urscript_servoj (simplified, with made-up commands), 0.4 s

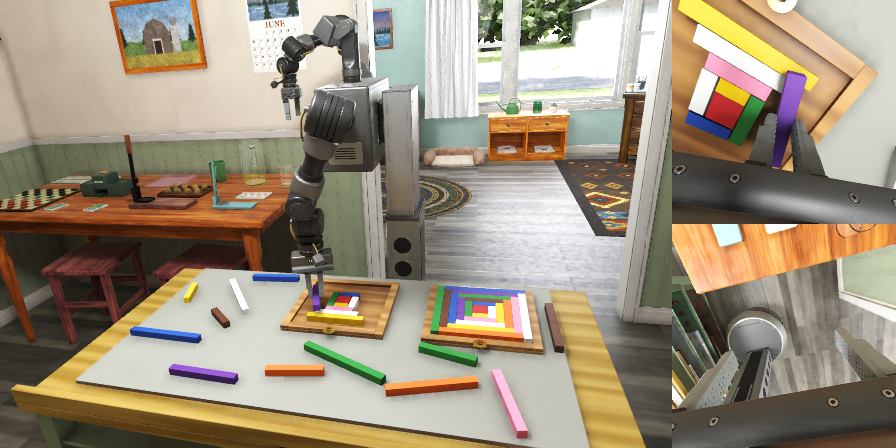R joints -24 139 38 123 -66 38 157, 414 -349 438, 0 0 -100, 0 -100 0, 110. L joints 55 114 -123 129 -25 -23 14, 56 544 77, 0 0 -100, 95 31 0, 18. Torso joints 780. Base. Camera -364 1639 711, 28 -89 -35, -96 -27 -8
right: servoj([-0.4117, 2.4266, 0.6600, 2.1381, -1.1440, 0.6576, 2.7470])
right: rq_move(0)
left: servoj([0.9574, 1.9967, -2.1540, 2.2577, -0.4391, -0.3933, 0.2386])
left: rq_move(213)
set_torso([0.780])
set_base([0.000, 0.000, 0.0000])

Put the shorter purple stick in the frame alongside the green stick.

right: servoj([-0.4129, 2.4266, 0.6600, 2.1384, -1.1432, 0.6568, 2.7478])
left: servoj([0.9873, 1.9909, -2.2706, 2.3420, -0.3640, -0.5080, -0.0530])
left: rq_move(236)
set_base([0.000, 0.000, 0.0003])
